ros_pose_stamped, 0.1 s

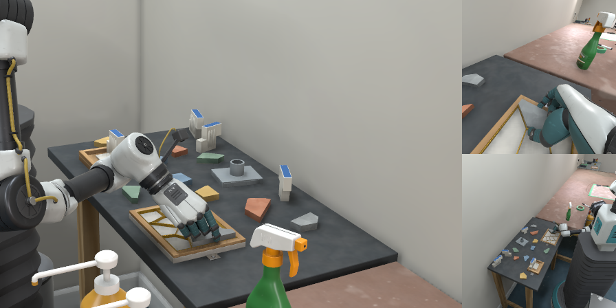R 300 -445 34, 48 -14 -87, -28 -96 1, 26, tips 15 19 124, 15 76 126, 6 45 64, -10 42 58, -22 41 52. Camera -869 -1282 764, 77 52 -36, 57 -82 4
pose: {position: {x: 0.2999, y: -0.4454, z: 0.0337}, orientation: {x: 0.956, y: -0.136, z: 0.256, w: 0.039}}
gripper: {position: 0.0260}
thumb: {thumb_x: 0.0147, thumb_y: 0.0192, thumb_z: 0.1244}
index: {index_x: 0.0146, index_y: 0.0756, index_z: 0.1256}
middle: {middle_x: 0.0062, middle_y: 0.0448, middle_z: 0.0641}
ring: {ring_x: -0.0097, ring_y: 0.0417, ring_z: 0.0577}
little: {little_x: -0.0217, little_y: 0.0410, little_z: 0.0518}

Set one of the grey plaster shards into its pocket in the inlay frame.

pose: {position: {x: 0.2999, y: -0.4455, z: 0.0328}, orientation: {x: 0.956, y: -0.135, z: 0.256, w: 0.039}}
gripper: {position: 0.0106}
thumb: {thumb_x: 0.0151, thumb_y: 0.0241, thumb_z: 0.1239}
index: {index_x: 0.0161, index_y: 0.0692, index_z: 0.1247}
middle: {middle_x: 0.0062, middle_y: 0.0449, middle_z: 0.0641}
ring: {ring_x: -0.0098, ring_y: 0.0418, ring_z: 0.0576}
little: {little_x: -0.0214, little_y: 0.0411, little_z: 0.0517}
